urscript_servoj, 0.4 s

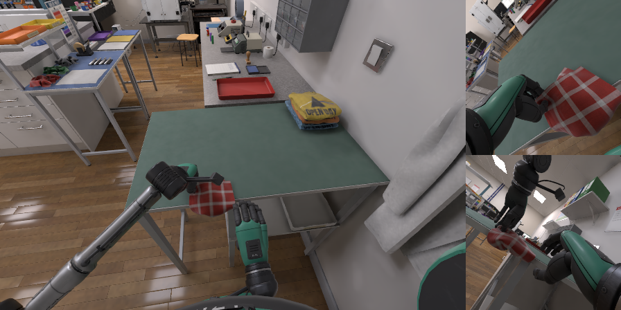R joints -20 30 -51 113 -104 -57 109, 329 -63 915, 85 3 -53, 53 2 85, 44, tips 15 17 124, 21 76 125, 4 76 125, -13 77 121, -27 78 110. L joints 19 26 -43 114 7 -80 44, 437 64 914, 0 0 -100, -100 10 0, 0, tips 17 -46 118, 20 -60 123, 4 -62 124, -13 -63 122, -27 -65 109. Torso joints 365. Base. Head -8 45. Camera 92 -11 1423, 68 -10 -72, -14 -99 0
servoj([-0.3459, 0.5244, -0.8906, 1.9691, -1.8192, -1.0000, 1.9025]) # right
rq_move(139) # right
set_thumb([0.015, 0.017, 0.124]) # right
set_index([0.021, 0.076, 0.125]) # right
set_middle([0.004, 0.076, 0.125]) # right
set_ring([-0.013, 0.077, 0.121]) # right
set_little([-0.027, 0.078, 0.110]) # right
servoj([0.3343, 0.4483, -0.7563, 1.9951, 0.1142, -1.3999, 0.7614]) # left
rq_move(255) # left
set_thumb([0.017, -0.046, 0.118]) # left
set_index([0.020, -0.060, 0.123]) # left
set_middle([0.004, -0.062, 0.124]) # left
set_ring([-0.013, -0.063, 0.122]) # left
set_little([-0.027, -0.065, 0.109]) # left
set_torso([0.365])
set_base([0.000, 0.000, 0.0000])
set_head([-0.1398, 0.7849])

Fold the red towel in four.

rq_move(138) # right
set_index([0.021, 0.077, 0.125]) # right
set_ring([-0.013, 0.077, 0.122]) # right
servoj([0.3223, 0.4557, -0.7579, 2.0110, 0.1087, -1.4037, 0.7663]) # left
set_thumb([0.017, -0.051, 0.118]) # left
set_index([0.020, -0.054, 0.122]) # left
set_middle([0.004, -0.057, 0.123]) # left
set_ring([-0.013, -0.059, 0.122]) # left
set_little([-0.027, -0.061, 0.109]) # left
set_base([0.000, 0.000, 0.0001])
